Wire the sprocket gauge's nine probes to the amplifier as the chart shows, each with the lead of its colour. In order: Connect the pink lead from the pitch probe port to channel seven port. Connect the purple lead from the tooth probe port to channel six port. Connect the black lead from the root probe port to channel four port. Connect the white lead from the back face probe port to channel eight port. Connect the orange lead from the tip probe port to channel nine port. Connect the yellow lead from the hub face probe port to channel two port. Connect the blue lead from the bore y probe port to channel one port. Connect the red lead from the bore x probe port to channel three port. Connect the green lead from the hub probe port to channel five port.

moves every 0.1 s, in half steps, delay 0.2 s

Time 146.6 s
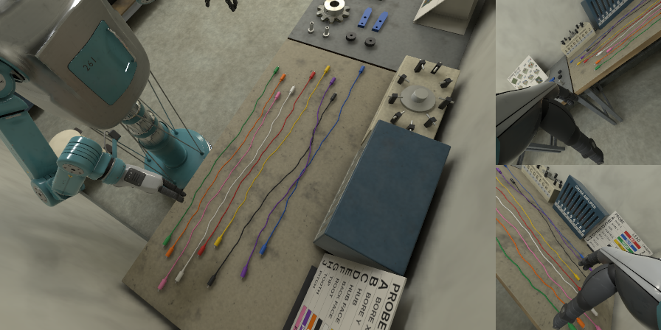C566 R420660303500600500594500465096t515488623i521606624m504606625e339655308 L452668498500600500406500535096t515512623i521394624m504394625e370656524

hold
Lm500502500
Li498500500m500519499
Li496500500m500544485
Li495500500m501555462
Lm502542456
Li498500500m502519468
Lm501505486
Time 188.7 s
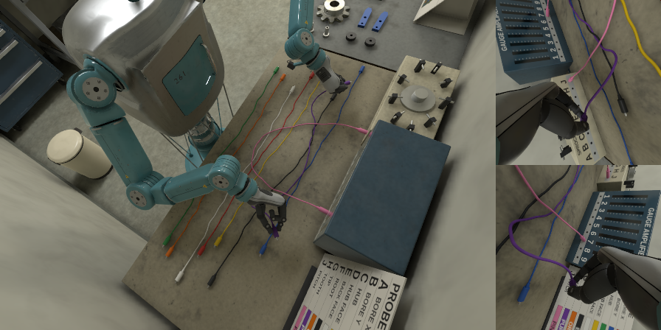C566 R497679279510563423594519528002t514534624i516558626m506545564e404668306 L561681396571563530477482596002t514466624i516442626m507455564e524624474

R551504552499466512500 L509502455510536503500t501491497
R551506550499466512500 L511504455510536503500
R551508548497466510500 L511506455512536503500
R551512546497466510500 L513510457512536503500
R551516544497468512500 L513514459512536503500t502490498i501510497
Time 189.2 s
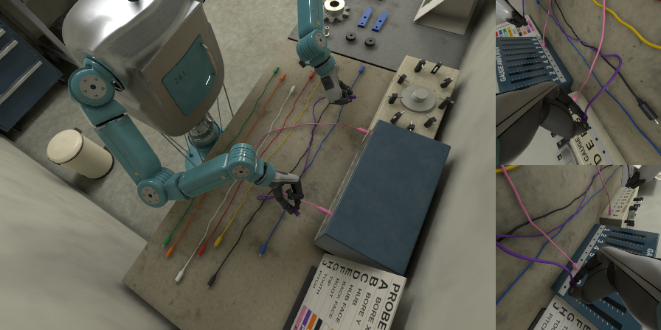C566 R512679293526563427579530554002t513534624i516558626m506545564e414664306 L563682383577563511510471595002t514466624i517443626m507455564e525619468

R554520542497468512500 L517518460512534503500t502488497i501511496m500500499
R552526536499466510500 L518522464512534503500t502490498i501509497
R546538521499468510500t502508498i501492497 L519528470510534503500t502492497i501508497e499484458
R539546508497474508500t502510497i501490496 L519532478508530501500t502491497i501509497
R528540499498484504500t503512497i502489496 L518530484504516500500i501508497m500500501
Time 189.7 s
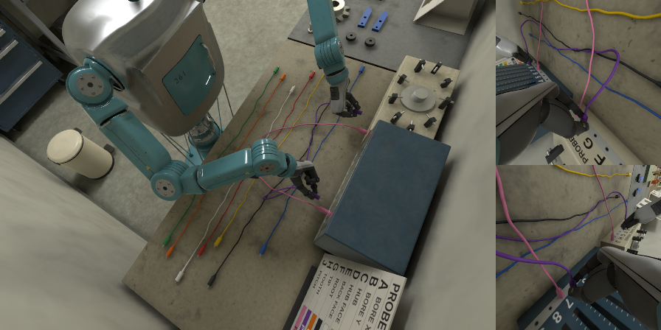C566 R528687304542565437552539576002t513534624i516558626m506545564e428658310 L568688371575566492543461582002t514466625i516442626m507455563e526615455

R517530496500494502500t502513496i502488496m500500499 L513530491502506500500t501492498
R506516497t503512497i502490497 L507518495
R502506498t502507498i501493498
hold
hold
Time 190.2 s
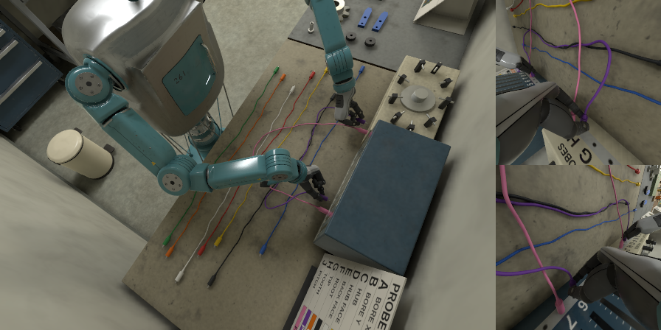C566 R532693304545566439546541579002t514535624i516558626m506545563e431657313 L571693368574566487549460577003t514466624i516443626m507455564e525618450

Rm500500501
hold
R500500500500502500500 L502500500
R502500496500506498500 L506500497500496500500
R507500495500510498500 L511502493500492498500
R511500493500508498500 L513502491
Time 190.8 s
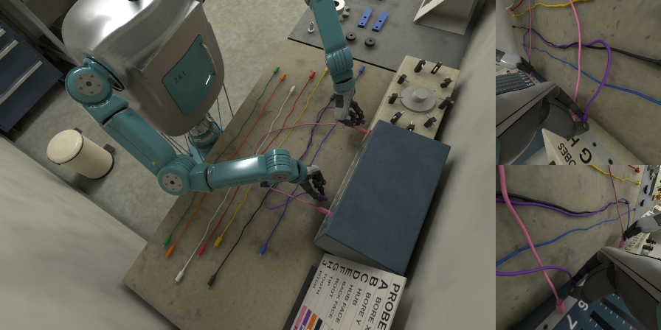C566 R532693303544565439548541578002t514534624i516558626m506545564e432657313 L572693368574566488548460578003t514467624i516443626m507455564e525618450

R511500493 L513500493
R507500495 L511500495
R506500497 L506500497
Li502509497
Lt502489497i502511497
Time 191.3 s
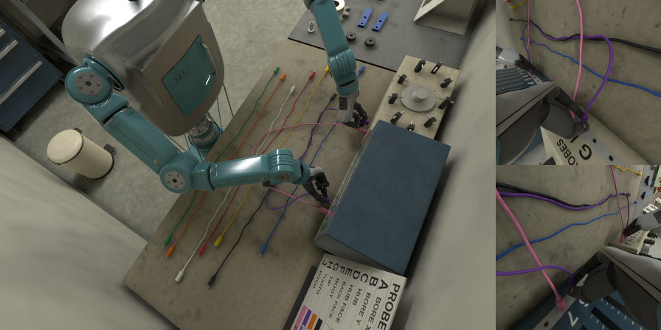C566 R534694302543565437551540576002t514534624i516558626m506545564e434656314 L574694366575565490546459579003t514467624i516443626m507455564e525619447

Rt501509497i501491497 Lt502488496i502512496m500500499
Rt501511497i501490497m500500499 Lt502486496i502514495
R502500496t501515495i502486494 L504500496t502482494i502518493
R507498495t502523491i504478490m500500501 L509500495500496500500t504472489i505527487m500500501
R509498491502498500500t504531486i506470485m500500501 L513498493500492504500t504468486i506531484
